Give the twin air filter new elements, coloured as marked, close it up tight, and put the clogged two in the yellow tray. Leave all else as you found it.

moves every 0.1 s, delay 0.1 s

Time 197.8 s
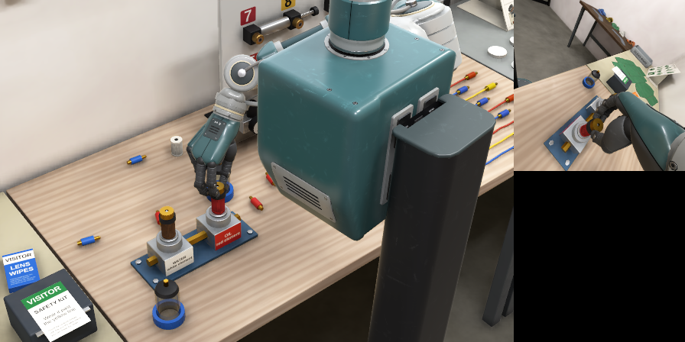C539 R476746545499600499442499418019t514531623i524564625m507565625r489543556l478542551e562667579

R500500499501489500500t500498500i500502500m500503500
R500500499500476500500t500497500i500502500m500503500
R499500498500460500500t501491500i499508500m500509500r500498504l500498503
R499500498500449500500t501492501m500507500r500499503l500499503
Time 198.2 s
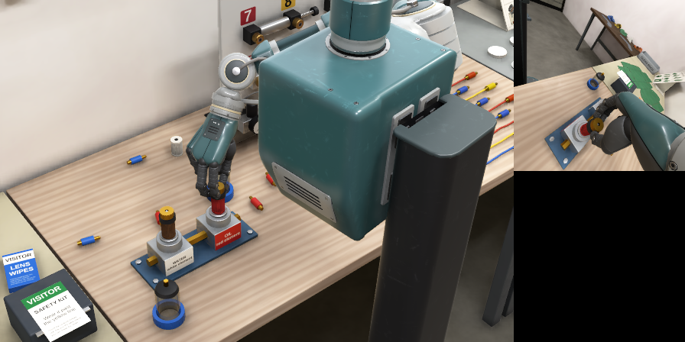C539 R476746545500600500455500410024t514528623i524567625m507568625r489543556l478542551e558667580

R499499498500443500500i500505500m499504500r500498507l501498506
R499499499500441500500r500500504l501499503
R499499499500441500500r500500504e447495491
R499499499500441500500m500499500r500500502l500500502
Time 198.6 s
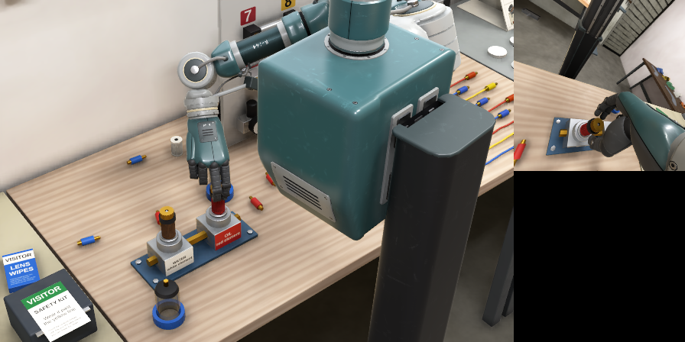C539 R476746545499600500530500404038t515520624i524574625m506574625r490541562l478540556e539669578

R500499499501442499500r500500502
R500500498501442499500r500500502
R500500499501441500500l501500502
R500500498500441500500r500499501
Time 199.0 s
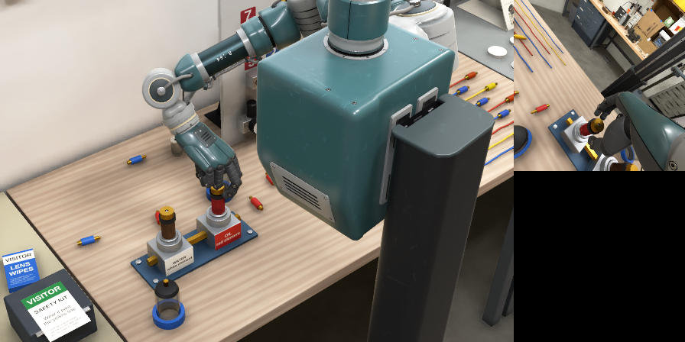C539 R475746545500600499590500457038t515520624i524574625m506574625r490541564l478540558e522666573

R500499498500442500500
R500499497500442500500r500499501l500499501
R501499497501442500500
R501500497501442500500e489478499
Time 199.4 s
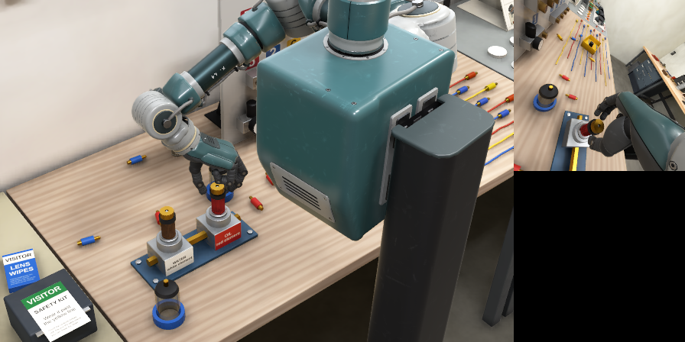C539 R475746545500600499593500538038t515520624i524574625m506574625r490540565l479539559e513662571

R501500498500442500500
R500499498500444500500
R501499498500454500500
R501499498500466500500
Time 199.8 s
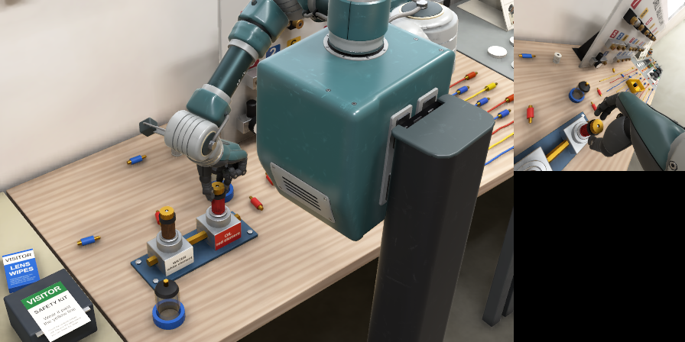C539 R476746544500600500536500593038t515520624i524574625m506574625r490540566l478539560e511653571

R500500499500482500500
R500500499500494500500
hold
hold
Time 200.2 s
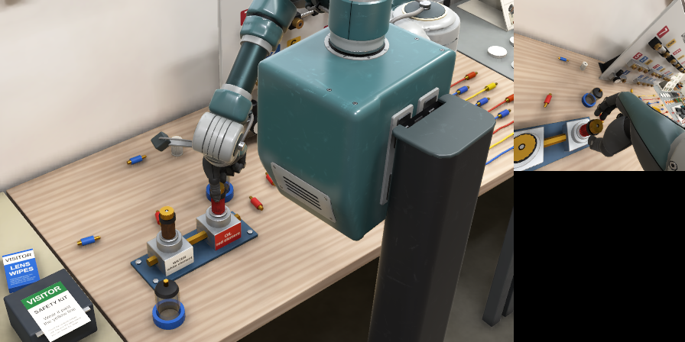C539 R476746544500600500504500600038t515520624i524574625m506574625r490540566l478539560e512649572

R500499498500500500500t500506500i500494500m500495500
Rt500511500i500489500m500489500
Rt500512500i500488500m500488500
R500500499500502500500t501505499i500498499m500498499
